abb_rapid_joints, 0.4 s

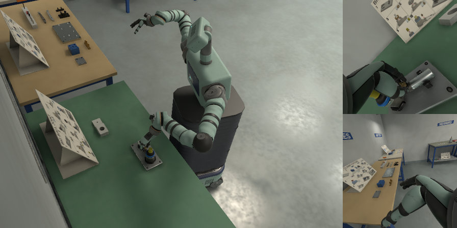R joints -38 84 80 141 -155 117 -79, 358 -460 1148, 78 9 -62, 1 -99 -13, 81, tips 13 -10 103, 18 89 104, 3 90 105. L joints 75 78 -79 131 73 -98 135, 464 266 880, 0 0 -100, -90 -44 0, 11, tips 13 -25 105, 20 -48 106, 5 -48 106. Torso joints 210. Base. Camera 717 1206 2235, -25 -62 -74, -95 30 8
T_ROB_R: MoveAbsJ [-38.1,84.1,80.0,141.0,-155.5,117.1,-79.3], vmax, fine, tool0;
T_ROB_R: g_MoveTo 80.6;
T_ROB_R: Set_thumb [12.6,-10.3,103.3];
T_ROB_R: Set_index [17.8,89.0,104.3];
T_ROB_R: Set_middle [3.4,89.6,105.3];
T_ROB_L: MoveAbsJ [74.9,77.8,-78.5,130.7,72.7,-97.8,134.8], vmax, fine, tool0;
T_ROB_L: g_MoveTo 10.8;
T_ROB_L: Set_thumb [12.7,-24.8,104.6];
T_ROB_L: Set_index [19.9,-48.0,105.8];
T_ROB_L: Set_middle [5.3,-48.4,105.6];
Set_torso [209.9];
Set_base [0.0,0.0,0.0];

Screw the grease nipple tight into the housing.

T_ROB_R: MoveAbsJ [-38.1,84.0,80.0,141.1,-155.5,117.2,-79.4], vmax, fine, tool0;
T_ROB_L: MoveAbsJ [74.9,77.8,-78.5,130.8,72.8,-97.9,134.9], vmax, fine, tool0;
T_ROB_L: g_MoveTo 0.0;
T_ROB_L: Set_thumb [13.7,-37.4,100.6];
T_ROB_L: Set_index [18.8,-40.7,102.8];
T_ROB_L: Set_middle [4.9,-42.5,102.5];
